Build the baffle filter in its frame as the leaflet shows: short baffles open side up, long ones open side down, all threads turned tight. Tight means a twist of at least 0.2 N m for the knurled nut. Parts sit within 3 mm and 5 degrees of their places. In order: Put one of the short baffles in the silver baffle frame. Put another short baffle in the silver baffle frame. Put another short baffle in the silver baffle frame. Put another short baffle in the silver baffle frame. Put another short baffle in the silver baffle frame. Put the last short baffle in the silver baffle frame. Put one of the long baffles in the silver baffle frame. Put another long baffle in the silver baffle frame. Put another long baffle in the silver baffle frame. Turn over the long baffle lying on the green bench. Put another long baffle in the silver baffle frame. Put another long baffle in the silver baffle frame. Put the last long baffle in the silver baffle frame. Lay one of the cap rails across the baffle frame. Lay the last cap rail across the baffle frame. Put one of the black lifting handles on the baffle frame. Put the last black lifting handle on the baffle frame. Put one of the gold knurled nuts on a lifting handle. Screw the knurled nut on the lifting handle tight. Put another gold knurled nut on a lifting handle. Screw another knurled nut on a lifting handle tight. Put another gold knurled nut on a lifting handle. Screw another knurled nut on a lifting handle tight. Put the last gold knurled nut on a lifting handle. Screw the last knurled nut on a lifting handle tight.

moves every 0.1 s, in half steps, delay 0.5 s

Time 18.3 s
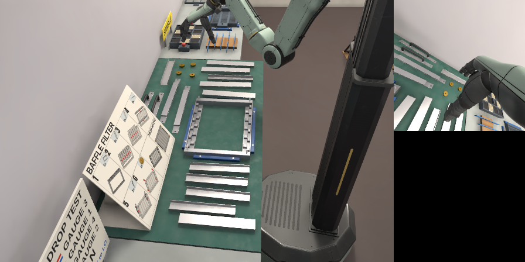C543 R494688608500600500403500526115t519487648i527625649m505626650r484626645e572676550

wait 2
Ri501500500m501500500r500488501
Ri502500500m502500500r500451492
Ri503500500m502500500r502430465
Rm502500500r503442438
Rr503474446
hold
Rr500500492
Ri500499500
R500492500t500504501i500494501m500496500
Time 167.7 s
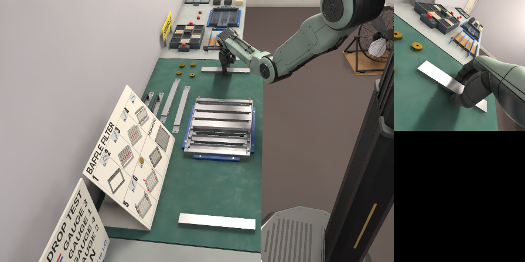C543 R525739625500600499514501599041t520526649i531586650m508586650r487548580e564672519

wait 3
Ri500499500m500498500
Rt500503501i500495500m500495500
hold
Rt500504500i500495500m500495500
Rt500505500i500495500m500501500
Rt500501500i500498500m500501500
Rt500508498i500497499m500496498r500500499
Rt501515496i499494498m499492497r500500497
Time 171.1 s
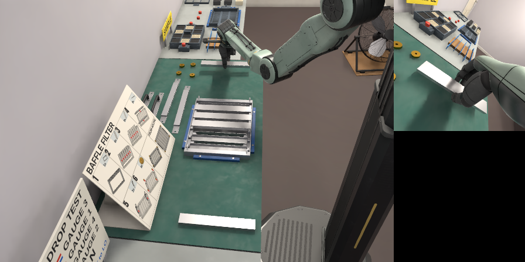C543 R525730625500600499514501599031t520530649i531580650m508580650r487551568e565673519

B470500500
B484500500
hold
hold
hold
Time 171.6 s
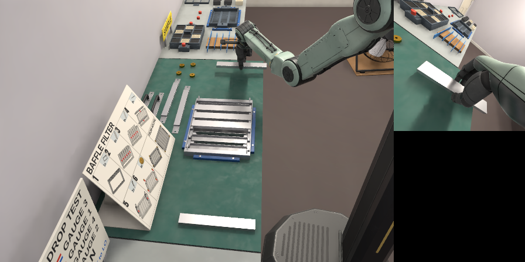C543 R546729620500600500514500599031t520530649i531580650m508580650r487551568e586673513

hold
hold
hold
hold
R497498498
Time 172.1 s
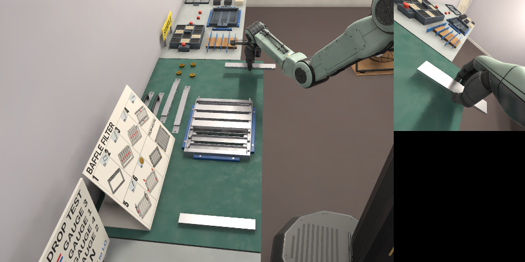C543 R554730618500600500514500599031t520530649i531580650m508580650r487551568e594673510

R493482483
R488468462i498490497m500491497
R477474432
R466486407
R458494394
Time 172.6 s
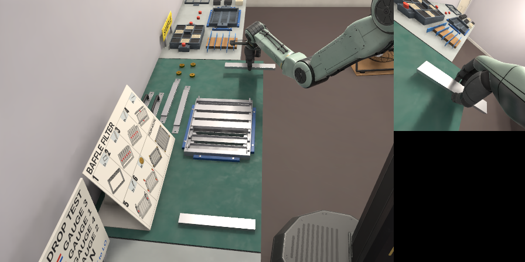C543 R554730618500600500514500599031t520530649i531580650m508580650r487551568e593673511

R457498391
R458502389
R458502389
R457500391
R457500391
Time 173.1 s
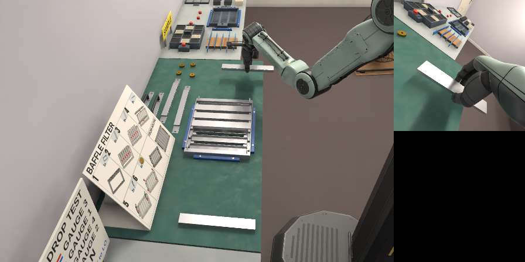C543 R548724603500600501514499599031t519530649i530580650m508580650r487551568e594679500

R458502389
R458502389
R457500391
R457500391
R458500389
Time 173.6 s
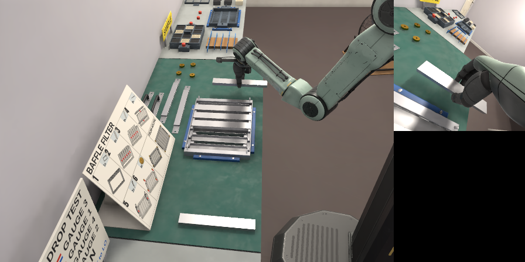C543 R537724573500600501515499599031t519530649i530580650m508580649r487551568e596687482

R458500389
R459502392
R461504396
R465510411
R472516429
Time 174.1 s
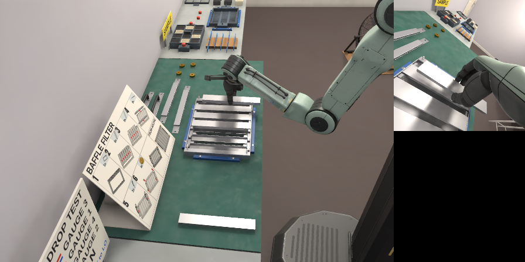C543 R525724543500600501515499599031t519530649i530580650m508580649r487551568e597690470

R482522453497498500500
R490526476
R497516490
hold
hold
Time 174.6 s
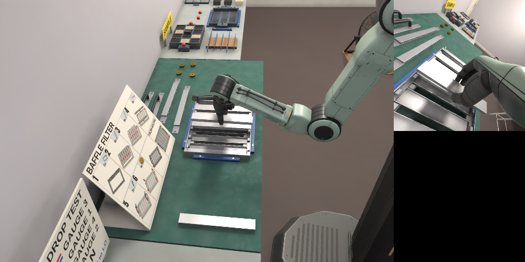C543 R514725514500600501515499599031t519530649i530580650m508580649r487551568e595690462

R500500500
hold
hold
hold
R503502495512500494500
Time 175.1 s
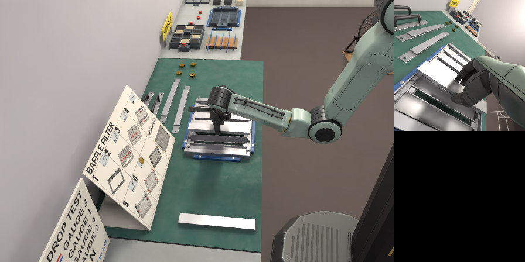C543 R512730507500600500514500599031t519530649i530580650m508580649r487551568e594690460

R506504492523500489500
R501508491517500490500
R498512496506500492500
R496510502
R493506503500500500500
R497508500501500506500
R501512498501498508500
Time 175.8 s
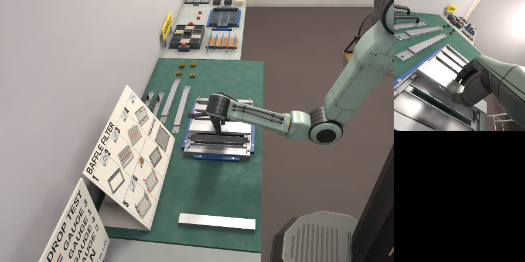C543 R513731507505599510513489599031t519530649i530580650m508580649r487551568e594690459

R504512498501498508500
R503510500501500506500
R503508500
R500504500499500502500
R500502500
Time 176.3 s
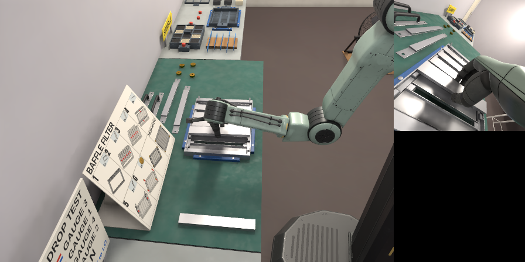C543 R512734507506599512513488598031t519530649i530580650m508580649r487551568e593690459

hold
hold
hold
hold
Rt501509498i500496499m500496499
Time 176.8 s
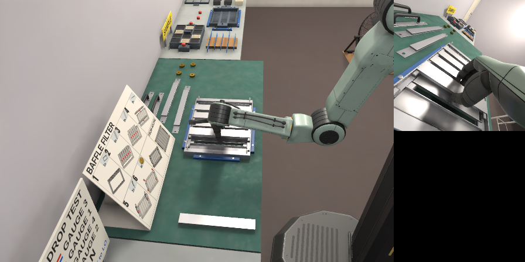C543 R512736507502599512513488598031t519530649i530580650m508580650r487551568e596691458

R501500498t500499500i500499500m500499500
Ri500501500m500501500
R500500497
Rt500499500i500501500m500501500
R500500497
R500494497t500496500i499503500m500503500
R500484497500498500500m500503499
R500468490500492500500i499503499m500503499
R501458478500482500500i501501500r500498504
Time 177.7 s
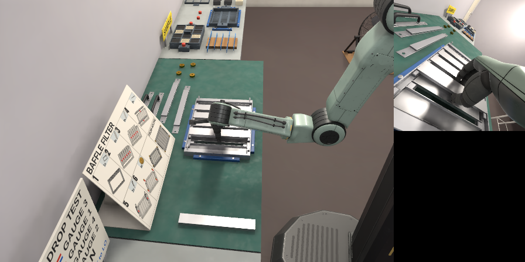C543 R512736507502599512513488598034t519529649i530582650m508582650r487551568e596691458

R499464457498462499500t500501500r500497507
R497478439498444499500t500501500r500497508
R498490430497434500500r500499507
R498496427497432500500r500500505
R498500427497434500500
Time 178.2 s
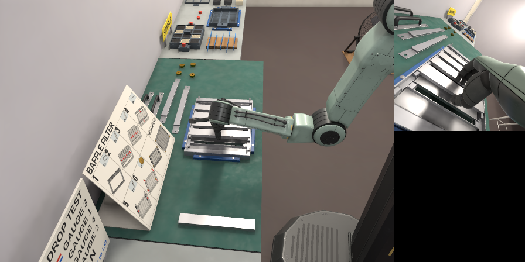C543 R512732505501599512511488599041t519525649i529586650m508586649r487551568e597691458

R497502429496434499500m500500501
R495502428496432499500
R495500428496434499500
R495500428497434498500
R495500428498432499500r500500501
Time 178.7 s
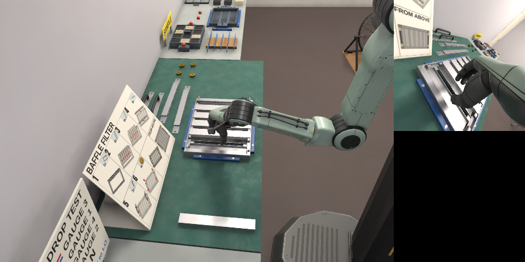C543 R511726489497599510460490591041t519526649i531586650m508587649r487548578e613694455

R495500428496432499500
R495500428497434498500
R495502428497434498500
R495502428497432498500
R494500429497434498500
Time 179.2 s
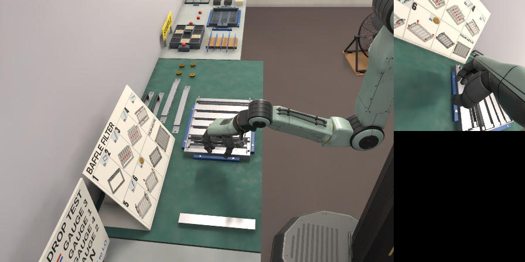C543 R510726469494600505413493549041t519526649i531586650m508587650r487548579e625694455

R492500428497434498500
R493502427500432497500
R493500427500432497500
R493498427498434496500
R493500427500434497500
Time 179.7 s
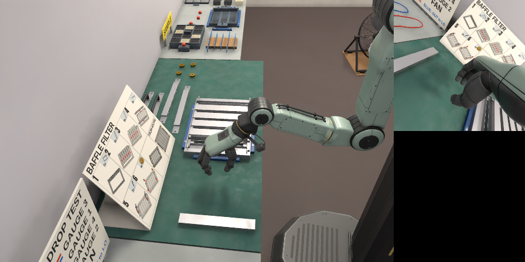C543 R509727448495600501401495487041t519526649i531586650m508587650r487548580e624694455

R495502428500434497500
R494502429500436497500
R495506438500444497500
R495512448500454497500
R497520463501466498500
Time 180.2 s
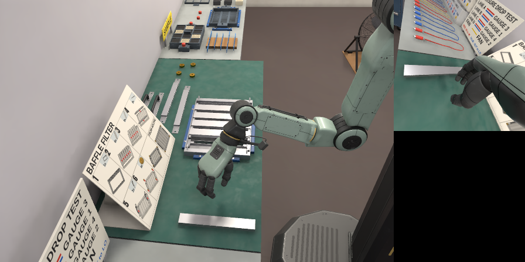C543 R507727428498600499429498430041t519526649i531586650m508587650r487548580e609694455

R498522479500480500500
R500514490498492499500
hold
hold
hold
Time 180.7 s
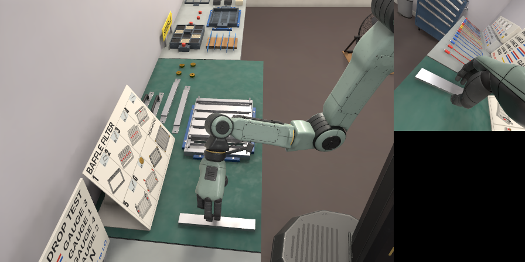C543 R506728410500600500477500403041t519526649i531586650m508587650r487548580e592690451

hold
R500512503
R500522503499500502500
R500524500
R500522500
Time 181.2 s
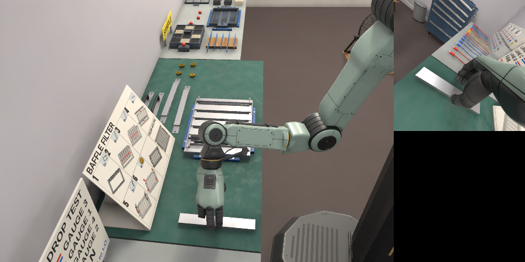C543 R506731407500600500486500401041t519526649i531586650m508587650r487548580e589689450

R500522500
R500522500
R500514500
hold
hold
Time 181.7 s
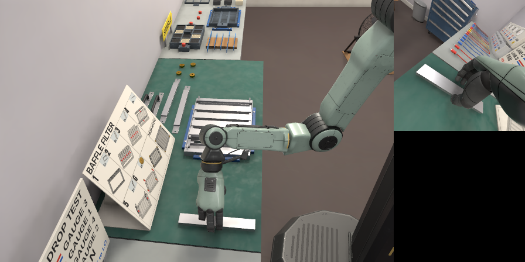C543 R506736407500600500486499401041t519526649i531586650m508587650r487548580e590689450

Rt500504500i500496500m500496500
Rt500505500i500495500m500494500
Rt500505500i500495500m500494500
Rt500505500i500495500m500494500
Rt500502500i500499500m500499500
Rt501509498i500497499m500496498r500500498
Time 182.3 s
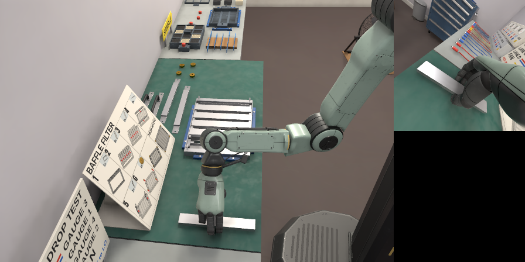C543 R506739407500600500486500401041t519526649i531586650m508587650r487548580e590689450

Rt501517496i499494498m499493497r500500496
Rt502521494i499491497m499491496
Rr500500496
Rt502520495i499490498m500490497r500500497
Rr500500497
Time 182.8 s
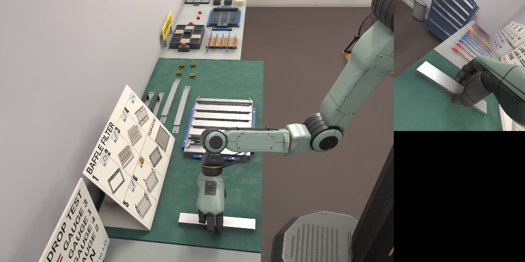C543 R506739407500600500486500401034t519528649i531581650m508581651r487548580e590689450

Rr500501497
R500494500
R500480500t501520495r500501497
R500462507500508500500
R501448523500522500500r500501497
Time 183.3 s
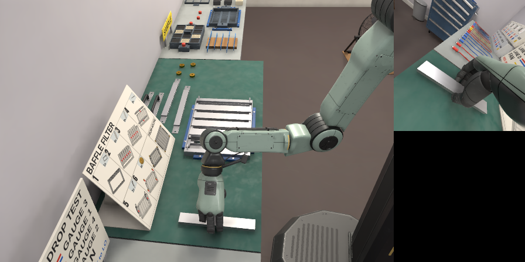C543 R506739407500600500486500401031t520530648i531580650m508580650r487548574e590689450

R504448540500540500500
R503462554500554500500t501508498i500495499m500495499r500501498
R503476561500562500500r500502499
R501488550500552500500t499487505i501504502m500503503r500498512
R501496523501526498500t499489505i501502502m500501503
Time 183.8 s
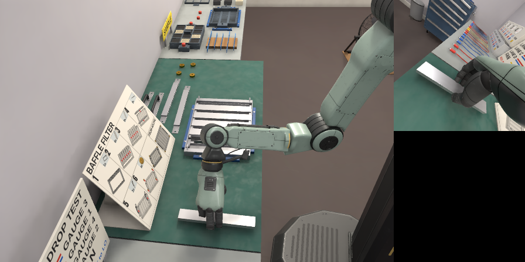C543 R506733408500600500481500402020t520537647i530576649m508576649r487550570e590689450

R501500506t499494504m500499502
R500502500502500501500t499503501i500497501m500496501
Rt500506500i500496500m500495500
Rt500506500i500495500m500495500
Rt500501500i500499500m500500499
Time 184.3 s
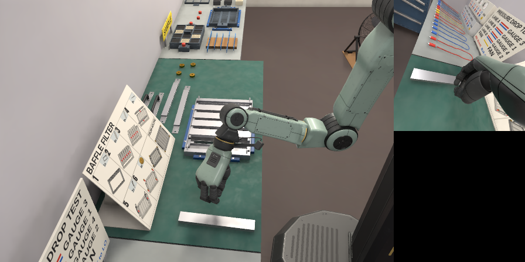C543 R507725422500600499439499421008t520544647i530571649m508571649r487549574e603693454

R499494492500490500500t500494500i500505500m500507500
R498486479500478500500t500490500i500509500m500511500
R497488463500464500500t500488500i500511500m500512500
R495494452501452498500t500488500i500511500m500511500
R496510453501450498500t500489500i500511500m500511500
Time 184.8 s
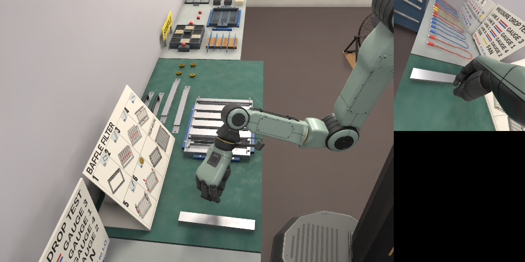C543 R507726422499600500438500421000t520547649i531567650m508565650r487548580e604693454

R496528460498456499500
R498536472498472499500
R499534487498488499500
R500522497500496500500
R500508500
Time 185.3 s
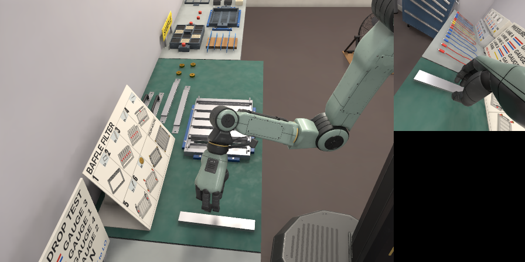C543 R506724413499600501466500406030t520532649i531581650m508581650r487548580e595691452

hold
hold
hold
R502510501
R500520500497502500500
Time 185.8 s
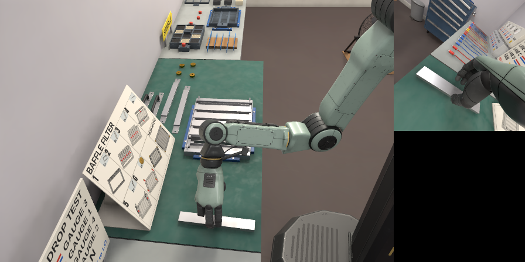C543 R506731408500600500484501401041t519527649i531586650m508586650r487548580e589689450

R500524500
R500524500
R500524500
R500520500
R502512501
hold
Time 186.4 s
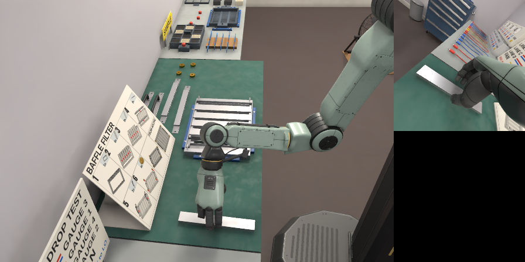C543 R506734408500600499483499401041t519527649i531586650m508586650r487548580e590689450

hold
Rt500505500i500497500m500497500
Rt500506500i500495500m500495500
Rt500506500
Rt500505500i500495500m500499500
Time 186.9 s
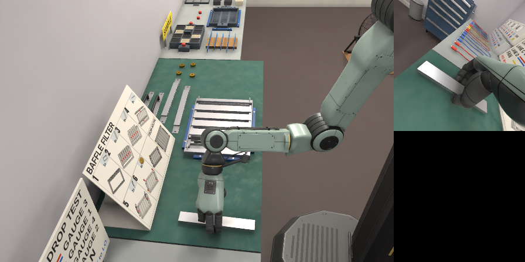C543 R506739408500600499483499401041t519527649i531586650m508586650r487548580e591689451

Rt500505499i500499500m500499500r500500499
Rt501512497i499496499m500495498r500500497
Rt502519495i499492498m500491497r500500496
Rt502519495i499491498r500500496
Rt502519495i499490498m499490497r500500497
Rr500500497
Rr500500497
